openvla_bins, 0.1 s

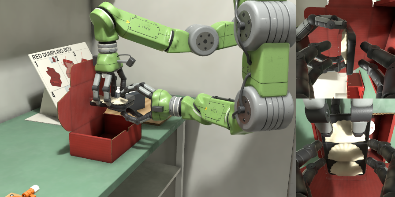R -119 -2 1210, 3 95 32, -39 31 -87, 77, tips 18 -48 147, 18 45 147, -18 46 146, -18 -47 146. L -66 11 1192, -92 -8 37, 2 97 26, 49, tips 18 32 147, 18 -33 146, -18 -33 147, -18 33 146. Base. Camera 489, 1 -96 -27

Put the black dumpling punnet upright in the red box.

128 128 128 128 128 128 125 128 128 128 128 128 128 128 128 128 128 128 128 137 129 124 128 128 128 99 128 128 128 128 128 128 128 128 128 128 128 128 128 128 128
